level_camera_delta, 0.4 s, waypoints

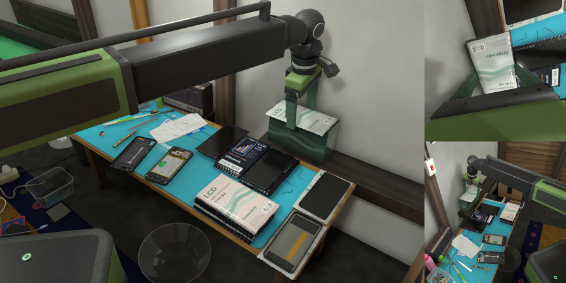R 233 507 786, 10 99 12, -64 15 -75, 100. Camera 635, -2 61 80, 100 3 0

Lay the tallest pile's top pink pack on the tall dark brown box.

R500500500500500500496
